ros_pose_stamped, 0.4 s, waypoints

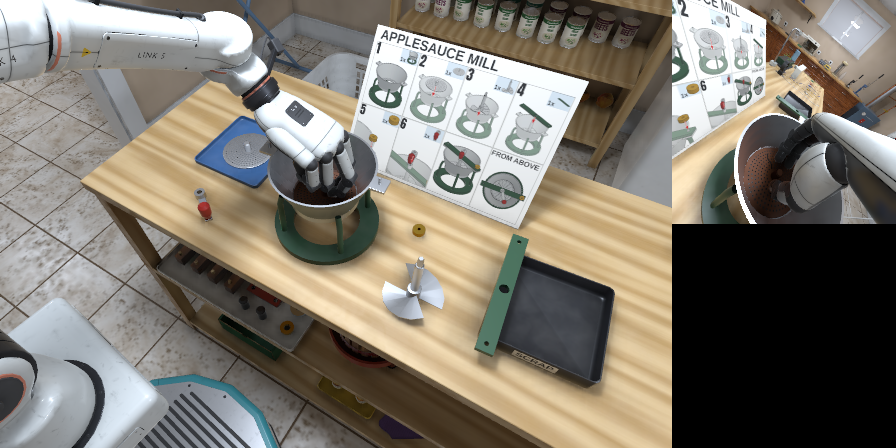R 632 -80 127, 1 -6 -100, 20 -98 6, 30, tips 22 40 177, 33 92 178, 9 92 178, -14 57 94, -30 56 84. Base. Camera 212 -464 729, 46 40 -79, 62 -79 -3
pose: {position: {x: 0.6319, y: -0.0798, z: 0.1274}, orientation: {x: 0.995, y: 0.100, z: 0.001, w: 0.028}}
gripper: {position: 0.0304}
thumb: {thumb_x: 0.0216, thumb_y: 0.0404, thumb_z: 0.1766}
index: {index_x: 0.0334, index_y: 0.0917, index_z: 0.1777}
middle: {middle_x: 0.0086, middle_y: 0.0925, middle_z: 0.1779}
ring: {ring_x: -0.0139, ring_y: 0.0572, ring_z: 0.0942}
little: {little_x: -0.0302, little_y: 0.0558, little_z: 0.0841}
base: {forward: 0.0000, left: 0.0000, turn_left: 0.000}

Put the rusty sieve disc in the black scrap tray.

pose: {position: {x: 0.6317, y: -0.0794, z: 0.1165}, orientation: {x: 0.995, y: 0.092, z: 0.003, w: 0.026}}
gripper: {position: 0.0291}
thumb: {thumb_x: 0.0215, thumb_y: 0.0419, thumb_z: 0.1766}
middle: {middle_x: 0.0086, middle_y: 0.0910, middle_z: 0.1779}
ring: {ring_x: -0.0140, ring_y: 0.0566, ring_z: 0.0939}
little: {little_x: -0.0298, little_y: 0.0558, little_z: 0.0842}
base: {forward: -0.0001, left: 0.0001, turn_left: 0.000}
